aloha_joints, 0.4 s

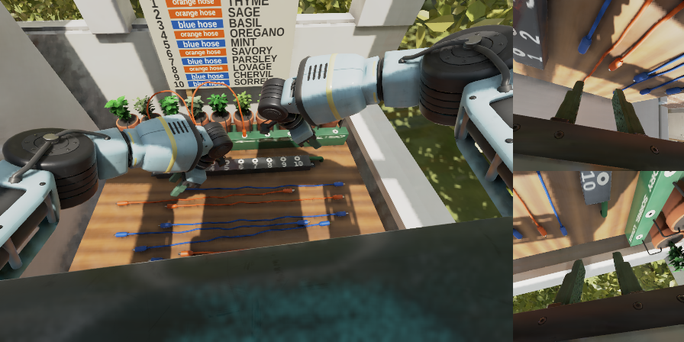R joints 106 17 -120 79 76 -94 -29, 538 -233 168, 12 -63 -77, 99 8 9, 40. L joints 88 7 -112 62 73 -105 -20, 485 189 76, -12 69 -71, -98 -17 -1, 41. Torso joints 504. Base. Camera 104 -9 621, 60 -7 -80, -12 -99 0
[1.537, 0.118, -1.951, 1.087, 1.276, -1.839, -0.347, 0.37, 1.850, 0.289, -2.095, 1.374, 1.320, -1.646, -0.508, 0.36, 0.504, 0.000, 0.000, 0.000]

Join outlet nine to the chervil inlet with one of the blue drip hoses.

[1.537, 0.117, -1.951, 1.086, 1.275, -1.837, -0.348, 0.37, 1.849, 0.287, -2.095, 1.369, 1.321, -1.646, -0.511, 0.36, 0.504, 0.004, 0.024, -0.192]
